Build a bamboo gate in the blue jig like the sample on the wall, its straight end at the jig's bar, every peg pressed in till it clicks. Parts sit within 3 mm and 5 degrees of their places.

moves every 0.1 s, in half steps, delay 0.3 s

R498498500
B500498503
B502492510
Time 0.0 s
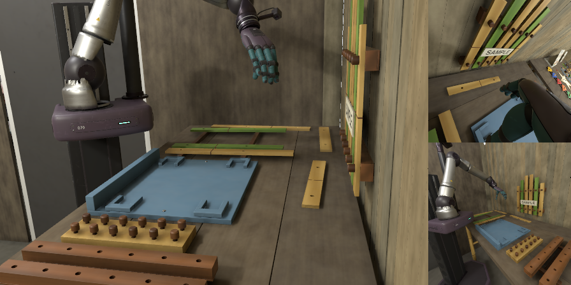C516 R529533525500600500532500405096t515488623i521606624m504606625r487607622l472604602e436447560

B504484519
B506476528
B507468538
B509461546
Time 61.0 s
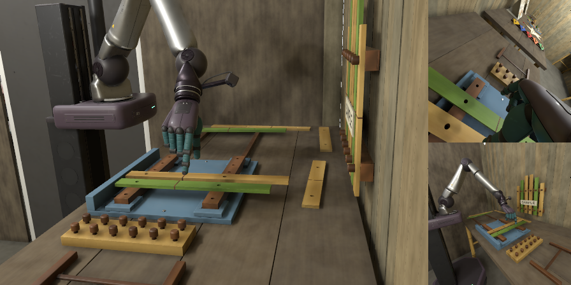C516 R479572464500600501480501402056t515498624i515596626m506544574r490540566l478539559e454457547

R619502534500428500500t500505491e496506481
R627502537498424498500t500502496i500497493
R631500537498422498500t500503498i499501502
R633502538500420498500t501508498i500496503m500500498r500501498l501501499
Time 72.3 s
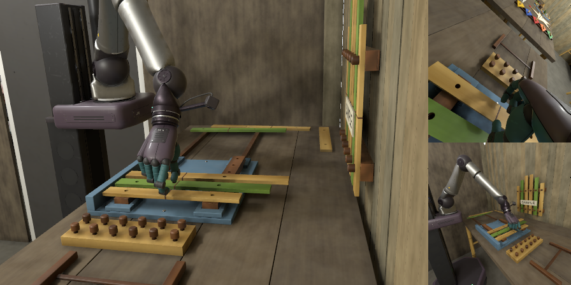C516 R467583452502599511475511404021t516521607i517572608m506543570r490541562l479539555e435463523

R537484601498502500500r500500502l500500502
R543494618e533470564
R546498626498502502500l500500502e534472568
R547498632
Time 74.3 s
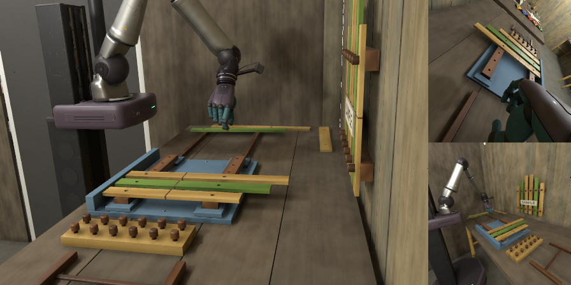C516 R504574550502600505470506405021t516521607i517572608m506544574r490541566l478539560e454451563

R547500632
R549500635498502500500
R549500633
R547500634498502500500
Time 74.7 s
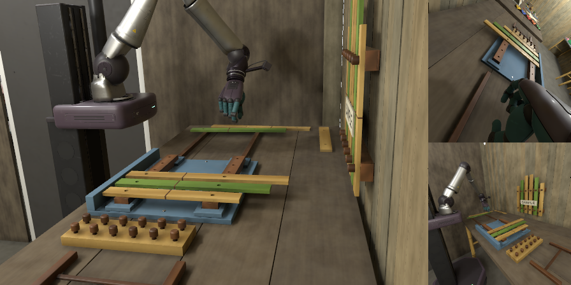C516 R512574573501600504469504405021t516521607i517572608m506544574r490541566l478539560e463455572

R547500632
R547500632500502500500
R547498632500504500500
R547498630
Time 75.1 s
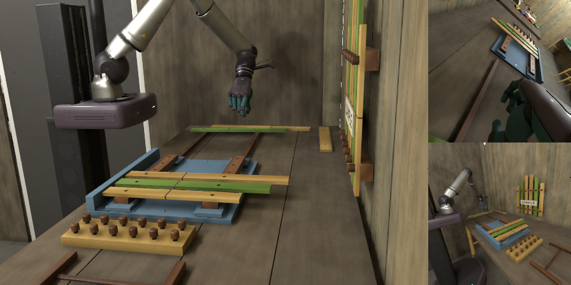C516 R520574593501600503468503405021t516521607i517572608m506544574r490541566l478539560e472463581

R546500626498502500500e532572586
R541504614
R533510598498502500500
R525530575
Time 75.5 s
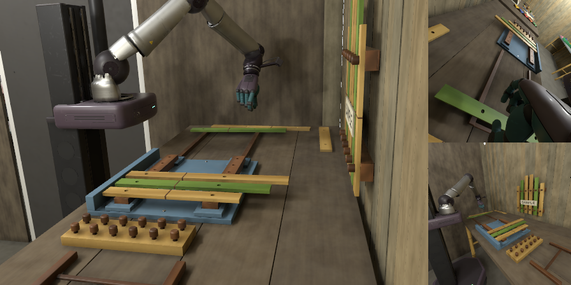C516 R528574615500600502466502406021t516521607i517572608m506544574r490541566l478539560e479473593

R518550552
R511560529
R503556512
R500540504
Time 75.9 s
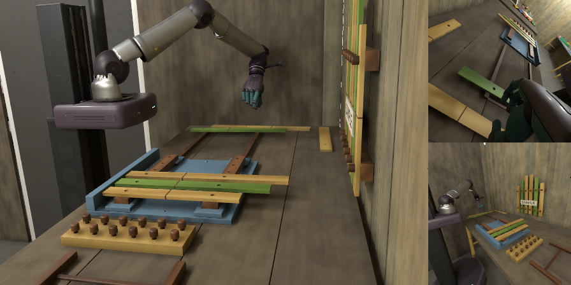C516 R535577634500600501465501406021t516521607i517572608m506544574r490541566l478539560e484485606

R498524500
R498512500
hold
hold
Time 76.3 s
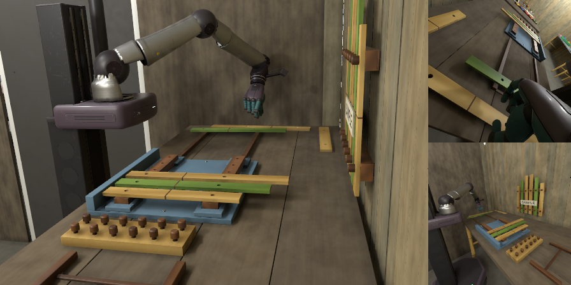C516 R536585637500600501465501406021t516521607i517572608m506544574r490541566l478539560e486493609

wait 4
R496496496
hold
hold
R498498498
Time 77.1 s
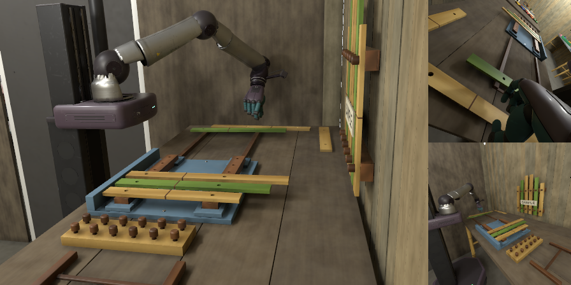C516 R536587637500600501465501406021t516521607i517572608m506544574r490541566l478539560e486494610

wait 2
R498508498t499495500i499506500
R498520500
R500534500498500500500
R500540500
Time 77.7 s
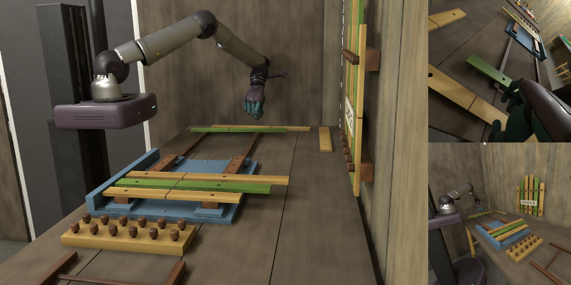C516 R536587636500600501465501406021t516521607i517572608m506544574r490541566l478539560e486494609

R498536498
R498530498
R498520500
R498516500
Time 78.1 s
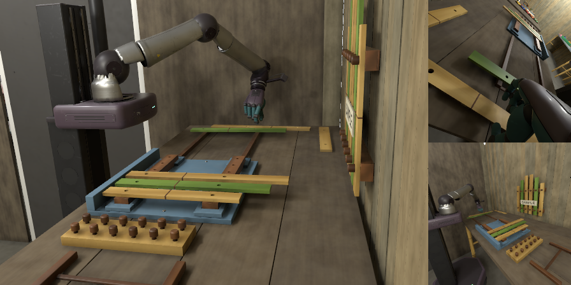C516 R537591637500600501465501406029t516517607i516577608m506544574r490541566l478539560e487497610

hold
hold
hold
R496502498
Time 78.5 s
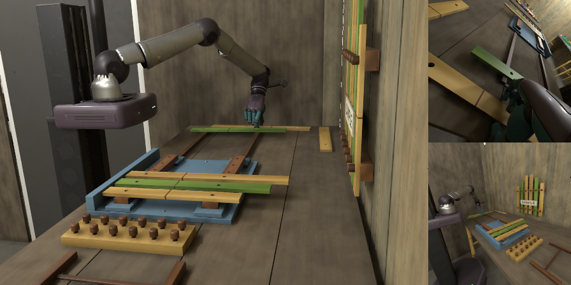C516 R537596636500600500465500406029t516517607i516578608m506544574r490541566l478539560e488500611

R496504498
hold
R498504500
Rt501500500
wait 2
Rt501506499i500495500
hold
Rt501505500
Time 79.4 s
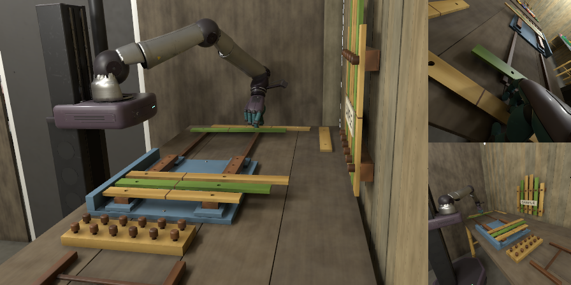C516 R537597636500600500465500406029t516517607i516578607m506544574r490541566l478539560e488501611

Ri500496501
Rt500501500i500496501
Rt500499500i500496501
Rt500497500i500500501
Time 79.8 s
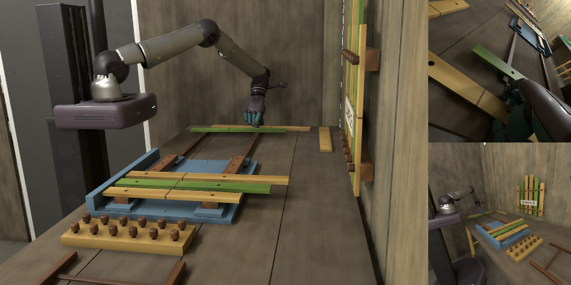C516 R537597636500600500465500406022t517522606i517573607m506544574r490541566l478539560e488501611

Rt500502499i500497499m500500499l501500499
Rt500507498i501493497m500500497r500500497l501500497
Rt501512497i502488496
R496498500m500500497
R496494498t501511498i502489497m500500497r500500497l501500497
R496490500t501511497m500500497
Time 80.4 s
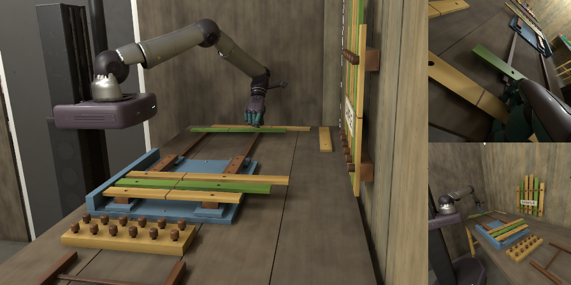C516 R537597636500600500465500406020t517522606i517571607m506544574r490541566l479539559e488501611

R498484500m500500497r500500497
R498474498m500500497r500500497l500500498
R498464498e492478503
R498452498m500500497r499501497l500501498
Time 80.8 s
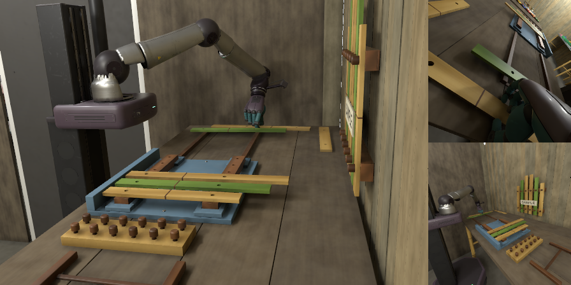C516 R536597636500600500465500406019t517523607i517569607m506544569r490540561l479539555e488501611

R498442498500498500500
R497434494500496500500
R492434483500490500500m500501498r500501499l500501499
R489444473500484500500
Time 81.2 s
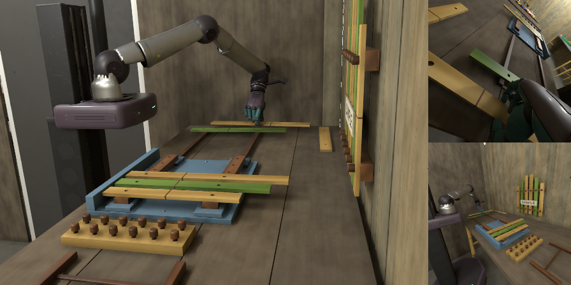C516 R536592636500600500465500406019t517523607i518569607m506544566r490540558l479539553e487497611

R485458460500476500500
R482474450500470500500r500501499l500501499
R479486441502464500500
R476494431502458500500
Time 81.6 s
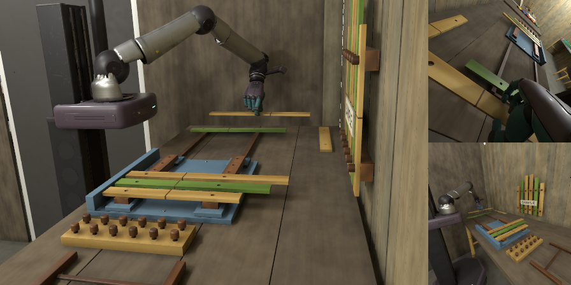C516 R536582634500600500470500405019t517523607i518569607m506545563r490542557l479541552e485489608

R473496422502452500500
R470496412500444500500
R467496402502438500500e451424438
R463498389502432500500
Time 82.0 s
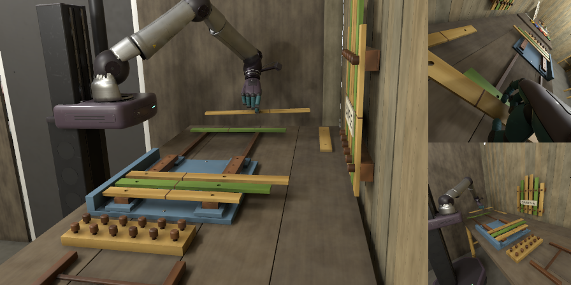C516 R533579625500600501489501401019t517523607i518569607m506545563r490542556l478542551e481478600

R460498381502426500500
R456498374502422502500
R457498372502420502500
R455498370502418502500
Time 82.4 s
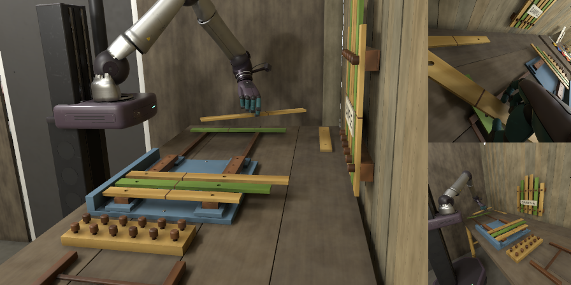C516 R528579609500600502523502403019t517523607i518569607m506545563r490542556l478542551e474466589

R455498370502418502500
R454498374502420502500
R455498382502424502500
R457498388502428502500
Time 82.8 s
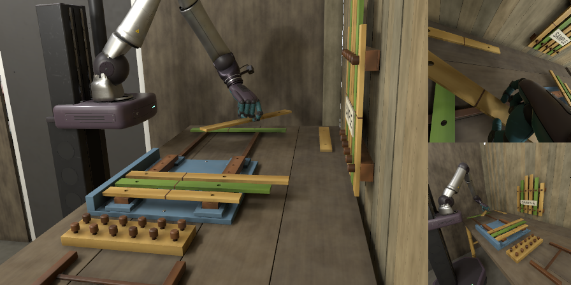C516 R523579591498600503560503420019t517523607i518569607m506545563r490542556l478542551e461454576

R459498399502434502500
R461500403502438504500
R463500407500440504500
R465500405500440502500
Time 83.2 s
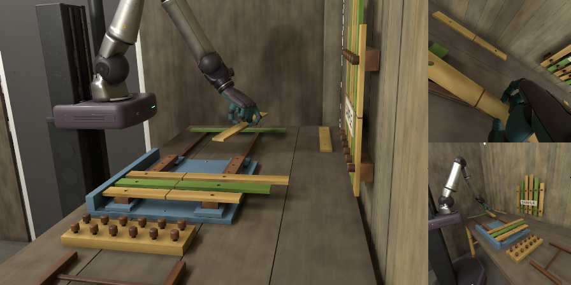C516 R516579567496600502591505460019t517523607i518569607m506545563r490542556l478542551e450448565

R467498402500440502500
R466496391500434500500
R462496381500428502500
R459498372500422502500
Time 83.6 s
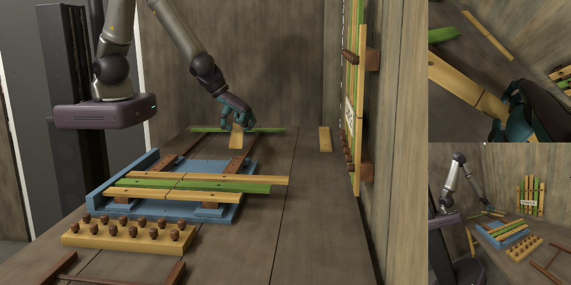C516 R509579552493600500600507495019t517523607i518569607m506545563r490542556l478542551e440450546

R455498368500420502500
R455500372500420502500
R456498376500424502500
R459498386498428502500
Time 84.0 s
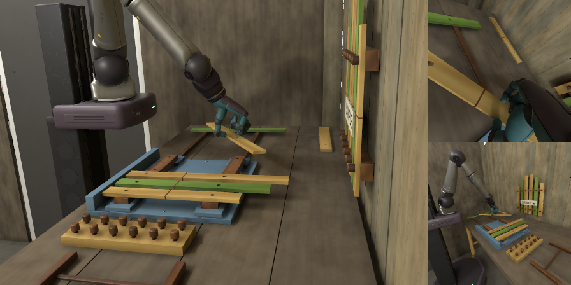C516 R504579533492600497593509535019t517523607i518569607m506545563r490542556l478542551e427457527

R462498397498434502500
R466498409498442502500
R471500420500448502500
R476498431500456502500
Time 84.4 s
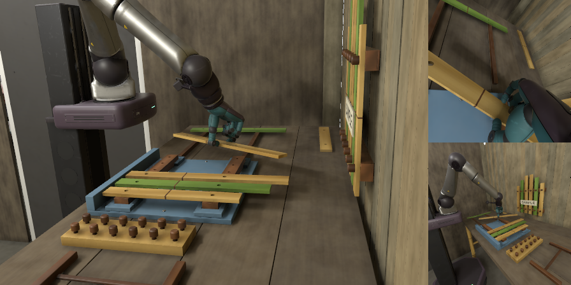C516 R498579514493600493572509568019t517523607i518569607m506545563r490542556l478542551e420468514

R481498441498462502500
R483500454498470502500
R486506464498474502500
R489514475498482502500
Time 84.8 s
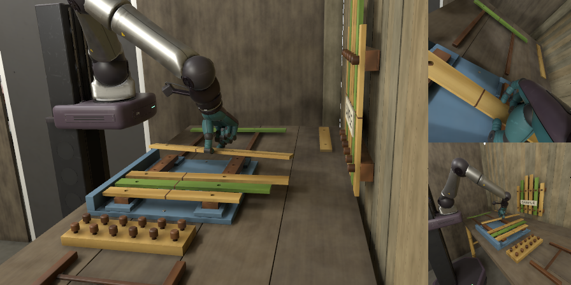C516 R492579497496599491542510590019t517523607i518570607m506545563r490542556l478542551e420476508

R494522485
R497522494500494500500
R498518500500498500500
R498512502
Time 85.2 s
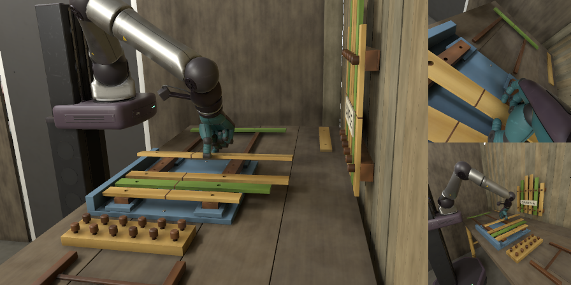C516 R490580490497599489527511596019t517523607i518570607m506545563r490542556l478542551e422480505

hold
R500500502
hold
hold
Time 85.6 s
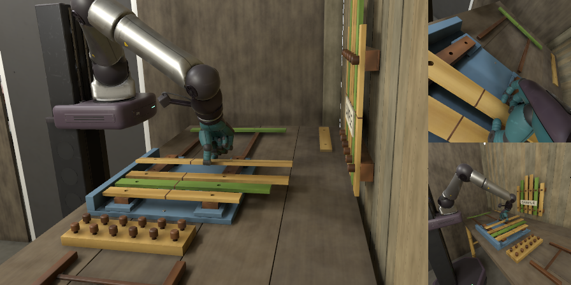C516 R489583488497599489525511596019t517523607i518570608m506545563r490542556l478542551e423483504

hold
hold
hold
R500498504
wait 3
R496504504498500500500
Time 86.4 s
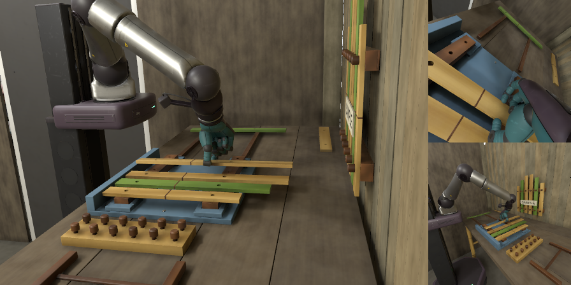C516 R490584489497599489525511596019t517523607i518570608m506545563r490542556l478542551e423483504

R491510505
R491516505496500502500
R493516505
R496516504
R498514504
